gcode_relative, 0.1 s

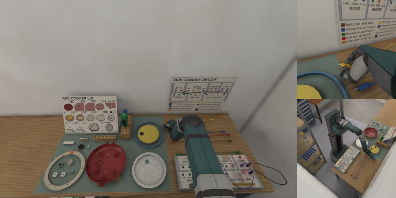R 751 113 22, 43 54 -72, 82 -56 7, 1, tips 18 34 107, 19 55 109, 7 45 63. Base. Camera 24 182 940, 74 8 -66, 10 -99 0

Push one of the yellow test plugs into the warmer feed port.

G91 G1 X-3.8 Y-1.2 Z10.6 A-3.1 B-2.8 C1.7 S0.0
M100 (thumb) 0.0 -3.0 1.1
M100 (index) 0.0 2.0 1.0
